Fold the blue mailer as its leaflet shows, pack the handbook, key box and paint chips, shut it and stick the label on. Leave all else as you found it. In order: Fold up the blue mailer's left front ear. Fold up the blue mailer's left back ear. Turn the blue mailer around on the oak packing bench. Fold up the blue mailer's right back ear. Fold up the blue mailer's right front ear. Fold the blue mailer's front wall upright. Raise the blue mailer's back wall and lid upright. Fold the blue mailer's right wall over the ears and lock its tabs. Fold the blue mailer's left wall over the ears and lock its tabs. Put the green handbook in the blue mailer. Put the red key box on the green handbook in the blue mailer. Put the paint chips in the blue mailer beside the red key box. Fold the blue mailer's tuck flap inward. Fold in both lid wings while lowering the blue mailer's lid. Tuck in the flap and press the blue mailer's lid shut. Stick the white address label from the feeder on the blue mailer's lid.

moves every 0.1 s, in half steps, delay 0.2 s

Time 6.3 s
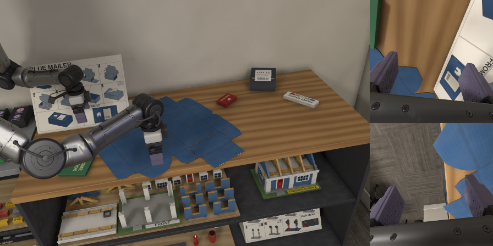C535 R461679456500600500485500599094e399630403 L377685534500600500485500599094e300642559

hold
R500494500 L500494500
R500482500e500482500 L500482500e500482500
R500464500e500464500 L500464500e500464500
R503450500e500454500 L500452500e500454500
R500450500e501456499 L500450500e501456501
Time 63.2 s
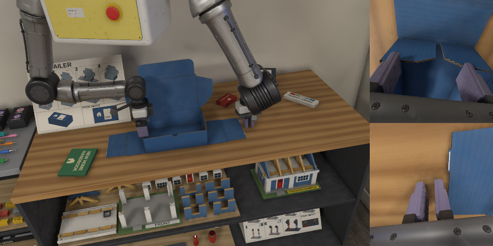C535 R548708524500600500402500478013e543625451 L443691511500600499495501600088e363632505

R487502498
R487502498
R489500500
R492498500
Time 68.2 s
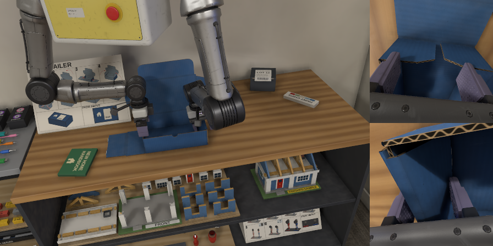C535 R502704519513599502401513490044e516631443 L443691511500600499495501600088e363632505

R520504501498500516500 L499516501
R520504501500500514500
R514504500498500513500
R510502499498500510500
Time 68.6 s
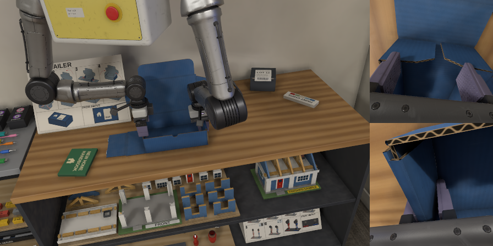C535 R503704519502600500401502490009e520631443 L443691511500600499495501600088e363632505

R508502500500500503500
R506502500500500497500
R506502500500500497500
hold
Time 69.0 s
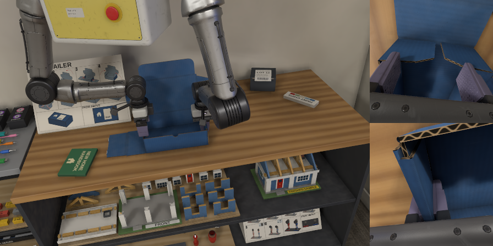C535 R503704519499600500401499490009e520631443 L443691511500600499495501600088e363633505

hold
R503506500500500500508
R501512499
R501518499
R501524499
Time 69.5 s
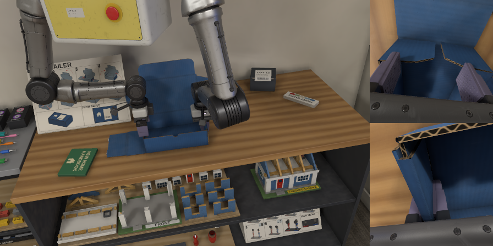C535 R503704519500600500401500490008e520631443 L443691511500600499495501600088e363632505

R501524499499500499500
R501522499
hold
R501520499
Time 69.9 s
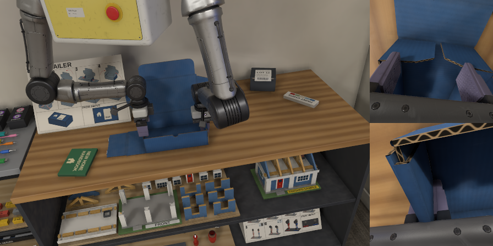C535 R503706519500600500401500490009e519631444 L443691511500600499495501600087e363632505

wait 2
R500520500500500500490 L504512502503500500460
L513508502503500500460
L513494502501500499460
L503478500501496499500
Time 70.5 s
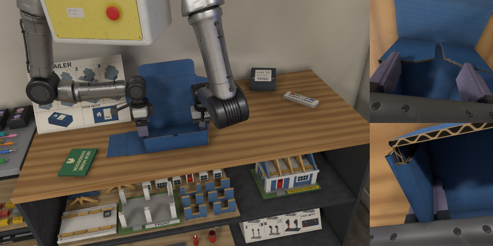C535 R503706519500600500401500490009e519631444 L443691511500600499495501600087e363633505

L477470497501476499460
L455472496500454500460
L438482493501440501460
L435490490501432501460
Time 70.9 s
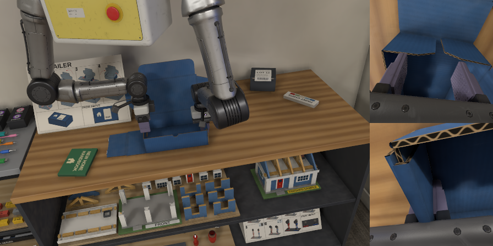C535 R503706519500600500401500490009e519631444 L444687511501600500488500599065e362633503

L435496487500430500467
L432500490500430500500e449468443
L431510491500432500500
L427522495500434500500
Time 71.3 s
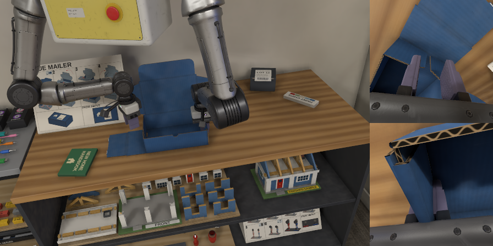C535 R503706519500600500401500490009e519631444 L431684508500600500444500583029e352627490

L422538502500434500500
L418552506501436501500
L418558509501440501500
L422556508500446500500
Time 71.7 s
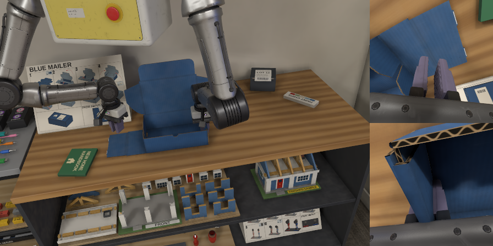C535 R503706519500600500401500490009e519631444 L413690507500600500408500540014e341618477

L439544508500458500500
L460528505500472500500
L482512504500486500500
L493504501
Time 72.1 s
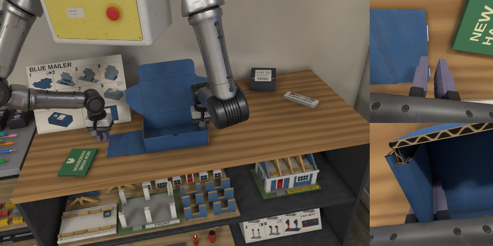C535 R503706519500600500401500490009e519631444 L399701509500600500400500506014e338614472

hold
hold
L500500500501500501486
hold
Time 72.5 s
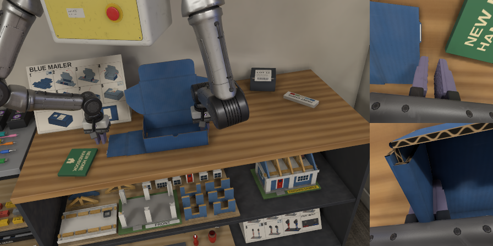C535 R503706519500600500401500490009e519631444 L398702509500600500400500502014e338614472

hold
hold
hold
hold
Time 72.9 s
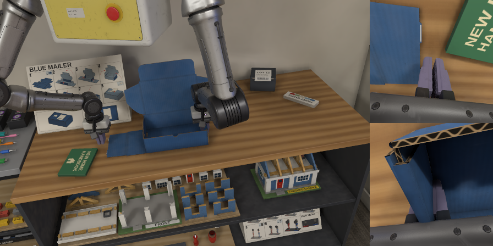C535 R503706519500600500401500490009e519631444 L398702509500600500400500502000e338614471

L499502501
L500520500
L503536500
L503538500
L503526500
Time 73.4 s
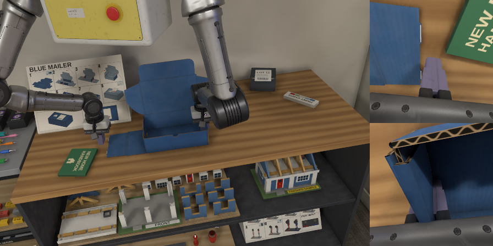C535 R503706519500600500401500490009e519631444 L398703509500600500400500502000e339614472

L507514502
L511504503
L514502503
L510500502
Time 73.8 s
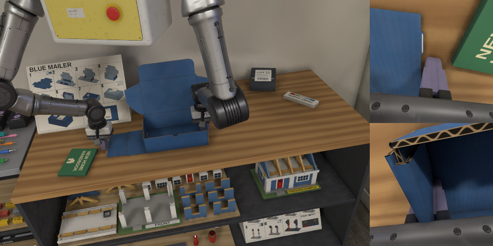C535 R503706519500600500401500490009e519631444 L399709509499600500400499502000e342617472

L510498502
L510496502503500497500
L510492502517500498500
L510488502533502497500e500482465
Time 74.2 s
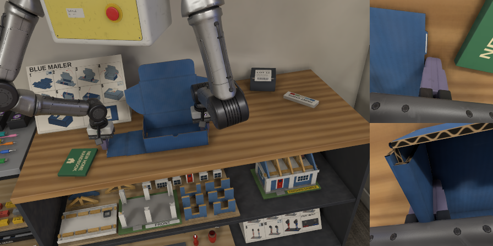C535 R503706519501600500401501490009e519631444 L400709509499600500400499502000e343618472

L511484500540502495500
L511480503538500497500
L513478502526488498500
L514474500509476497500
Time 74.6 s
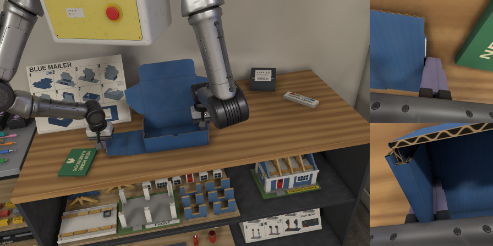C535 R503706519501600500401501490009e519631444 L400707509499598519400499502000e344615466

L516462499497474497500
L514450498489480497500
L520444501483488497500
L527442502479496495500
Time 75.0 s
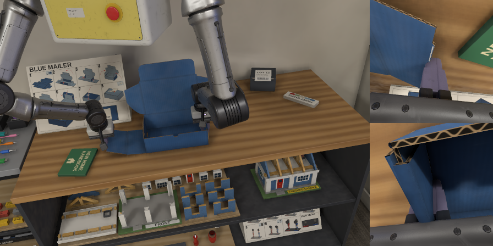C535 R503706519501600500401501490009e519631444 L402702509496596527401499488000e348612457

L541440505476502495500e504514518
L545444507477504497500e514522520
L532464505486502497500e515518513
hold
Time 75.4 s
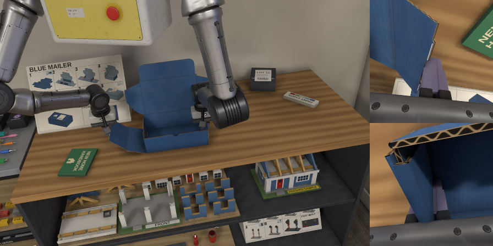C535 R503706519501600500401501490009e519631444 L408690509497599513401500484000e349612458

L501498501
hold
L504496502500500500540
L525480504493502498540
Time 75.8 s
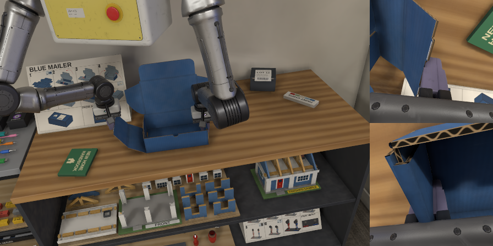C535 R503706519500600500401501490009e519631444 L412685510499600507401500485000e350615459

L548462507487504498540
L562458510490506498540
L563464509497508500540
L562472507500506500540
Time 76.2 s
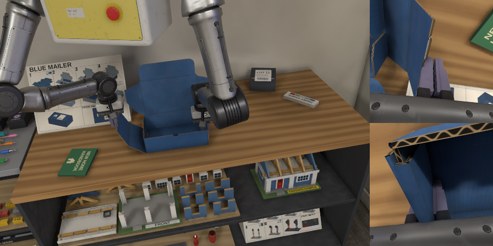C535 R503706519501600500401501490009e519631444 L417681510500600502401500486006e354617460

L561482506500502500540
L562494507500500500537
L563504506e559522516
L561522506e553520519
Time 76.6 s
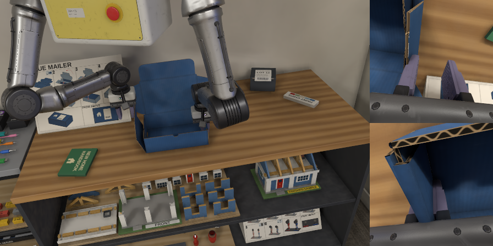C535 R503706519500600500401501490009e519631444 L430675512500600501400500490043e365623462

L552538506e548518518
L539550504e535514517
L525554504e524510516
L514552500
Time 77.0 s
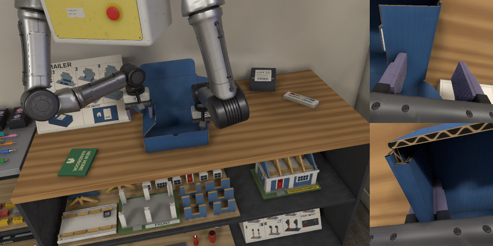C535 R503706519500600500401500490009e519631444 L444680513500600501400500490070e378628466

L507548499
L499548499
L493546498
L492530500
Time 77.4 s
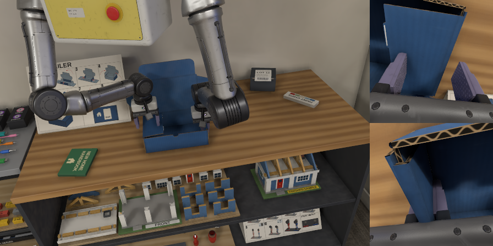C535 R503706519500600500401500490009e519631444 L447690513500600501401500490070e380629468

L494512500
hold
hold
L490516498498500510460
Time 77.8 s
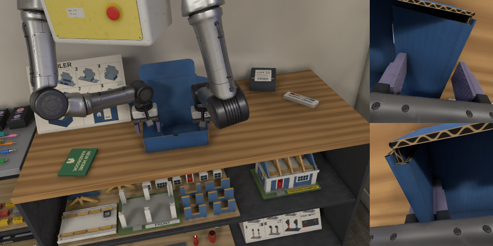C535 R503706519500600500401500490009e519631444 L447696513500600501401501490071e380629469

L482532498497500517460
L482536498498500521460
L483530500499500520500
L487520501500500511460
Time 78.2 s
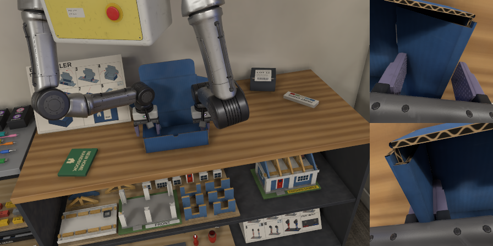C535 R503706519500600500401500490009e519631444 L445699513495600499401495490071e382630470

L489512500500500503460
L489506500500500494460
L487504498502500487460
L482504498502500484466
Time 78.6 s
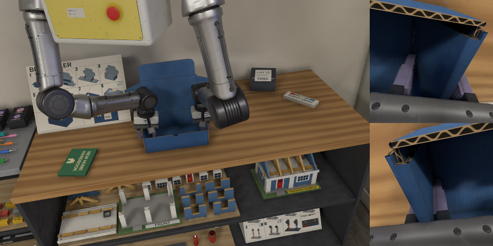C535 R503706519500600500401500490009e519631444 L443704513488599499401488490038e384630471

L479502498502500484500
L484502498502500487500
L492502500500500492500
L492502500500500497500
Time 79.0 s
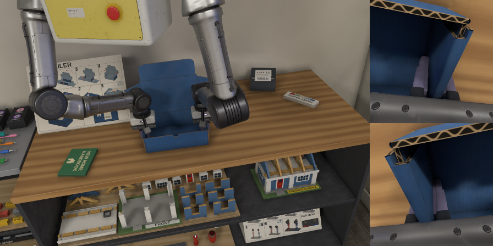C535 R503706519500600500401500490009e519631444 L442704513500600500401500490009e378629470

L494502500500500503500
L494502500500500503500
hold
hold
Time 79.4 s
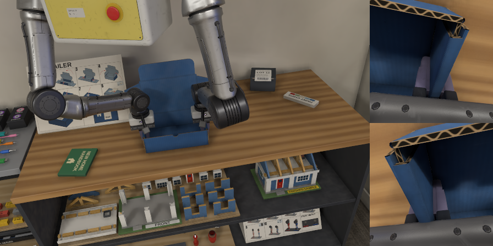C535 R503706519500600500401500490009e519631444 L442704513500600500401500490009e378629470

L497506500500500500508
L500512500
L500518500
L500526500
L500528500
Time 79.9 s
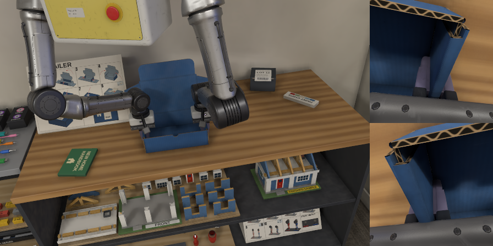C535 R503706519500600500401500490009e519631444 L442704513500600500401500490009e378629470

L500522500
hold
hold
hold
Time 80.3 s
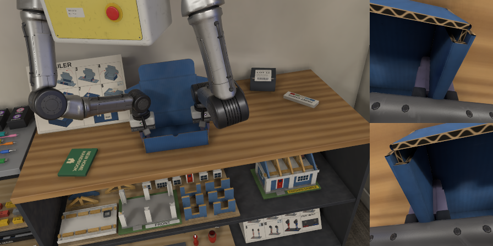C535 R503706519501600500401501490009e519631444 L442706513500600500401500490010e379629471

hold
R500520497499500501513 L500520500500500500513
Le498504513
hold
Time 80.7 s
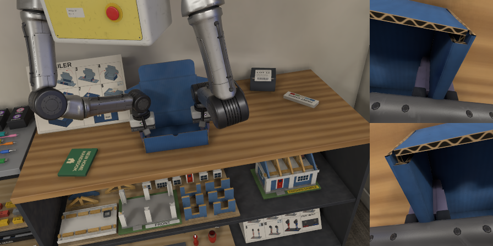C535 R503706519501600500401501490009e519631444 L442706513499600500401499490009e379629470

hold
hold
hold
R500498497 L500502500500500500500
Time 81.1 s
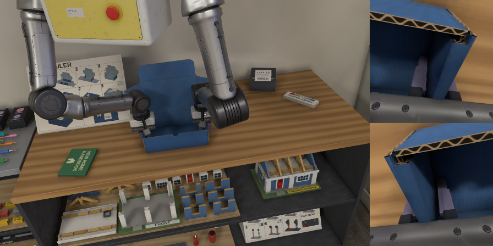C535 R503706519500600500401500490022e519631444 L442706513500600500401500490020e379630471

R500462497 L499472499
R500420497 L500440500
R499396499 L501418499
R490402490500504500500 L499416499500502500500
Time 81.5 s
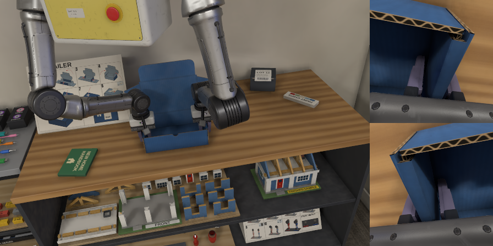C535 R503700519500600500401500490022e521630442 L442702513500600500401500490022e377629469

R475420477499510499500 L492422494501504501500
R457448458499516496500 L479436487501512504500
R438476440499522496500 L464454479501522504500
R424494428497528494500 L444476470501532507500e431486505
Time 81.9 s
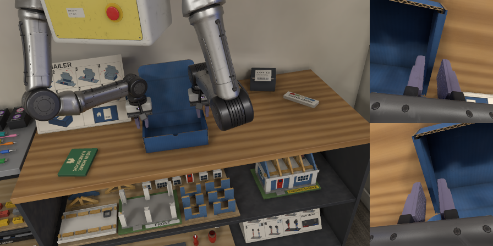C535 R501683517501600500400501493022e521629438 L442686512500600501400500491022e375627466

R417502424497530494500 L430496464503540509500
R416504423497530494500 L425510461503544509500
R420504421497530494500 L423520460503546509500
R420506421497530494500 L425528461503546509500
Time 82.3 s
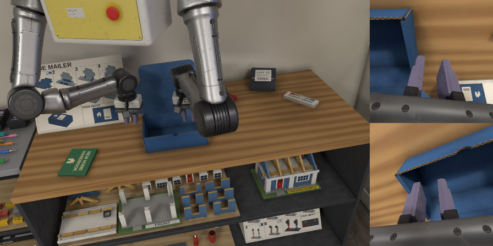C535 R487680503505600498401505512022e508625426 L431680507495600503401495513022e362624466

R419506423497530494500 L427536464504544507500
R420510424497530494500 L430542464504542507500
R422516426497530494500 L430544464503540509500
R423524424497530494500 L436542467503538509500
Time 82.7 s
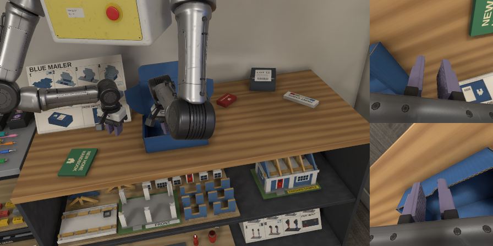C535 R470681486508600495406509533022e492617413 L415685498491599507411489544022e345617469

R424532426497530494500 L441540470504536507500
R426540427497528494500 L454532475503528506500
R424542428499528496500e455472493 L468522484501518504500
R427542431499526496500 L482512490500510503500
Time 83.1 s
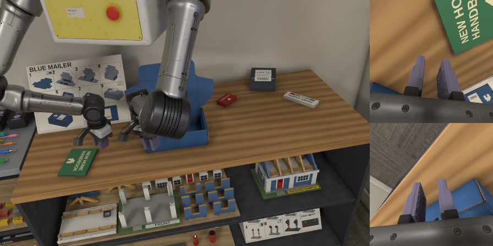C535 R453685470511599491417514553022e478607405 L402694491488598513428482567022e335612473

R433540434499526496500
R442534445499522496500 L499502501500502500500
R459524459497516497500e481498507
R477514478499510499500e500508506
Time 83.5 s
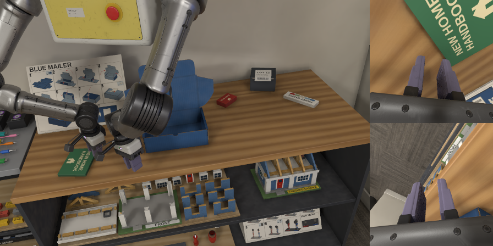C535 R436695453512598487431518570022e466600405 L397697488487598515435480574022e333611475

R493506490
hold
hold
hold
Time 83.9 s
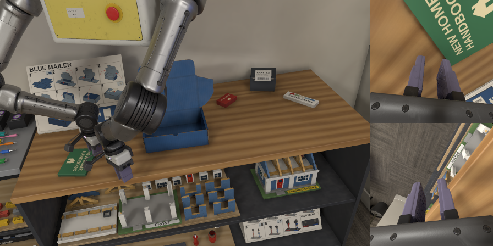C535 R432698449513598486435519574022e466601406 L397697489487598515435481574022e333611475

hold
hold
R499502501
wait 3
B500500499
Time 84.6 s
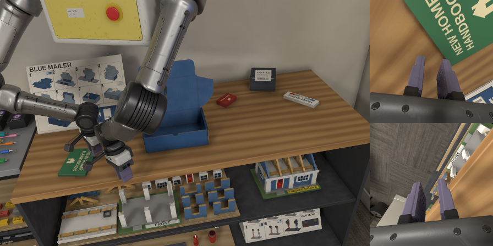C535 R432698449513598486435519574022e466601406 L397697489487598515435481574022e333611475

B499502494
B498505485
B496508473
L497500500 B494511461
B493514451
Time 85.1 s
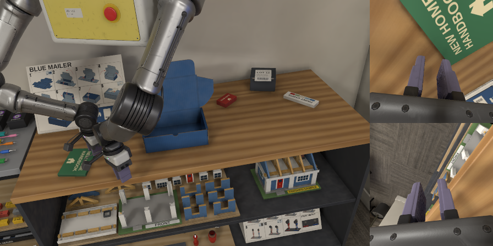C535 R430698449512598485437519576022e463601405 L396697490488598515437481576022e332611477

B491516442
B488518435
B486520429
B484521423
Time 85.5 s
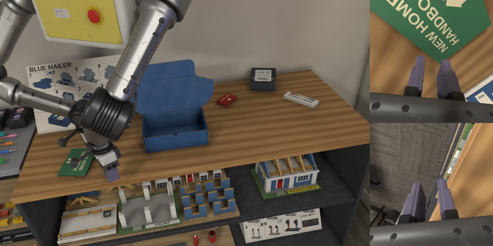C535 R419698451510598484450519584022e447601402 L391698495490598517450480584022e326611491

B483520420
B481520419
B480518420
B480517422
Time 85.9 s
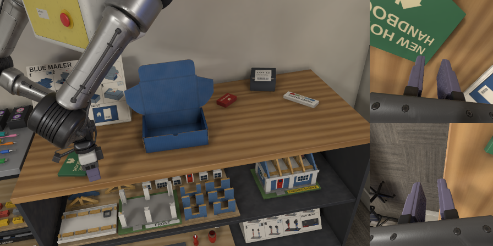C535 R402698453506598482470519593022e420601400 L386697503494598519470480593022e321611513

B480515426
B481512431
B482510438
B485508447
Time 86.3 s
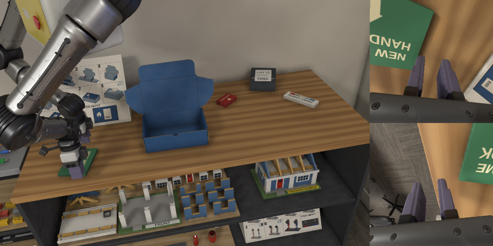C535 R387698457502598481492519598022e391601402 L382697510499598520492480598022e322611534

B487506456
B490503466
B493502477
B497502489
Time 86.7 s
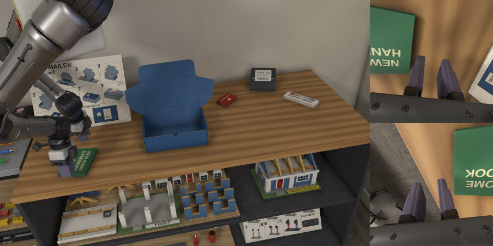C535 R378698460499598481506519598022e372601405 L381697513502598519507480598022e325611547

hold
hold
hold
hold
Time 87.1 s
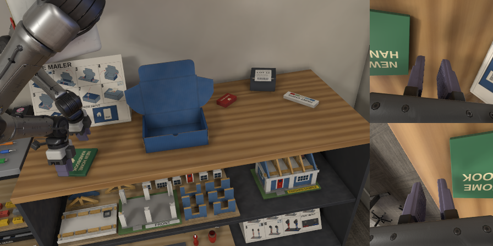C535 R376698461498598481509519598022e368601406 L381698513502598519509481598022e327611550

R497520503500500500478 L497520500500500500478
R493540504 L494542497
R496544507 L496546496
R500536508 L497536494
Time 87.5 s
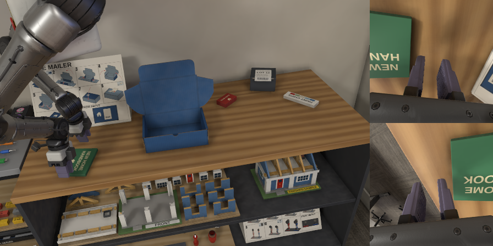C535 R376701461498598481509519598022e368602407 L380700513502598519509481598022e327611550

R501524510e518522510 L499524490
R502516514e520522506 L499514484
R501508516e517518506 L499508482
R502502520e514514506 L496504482
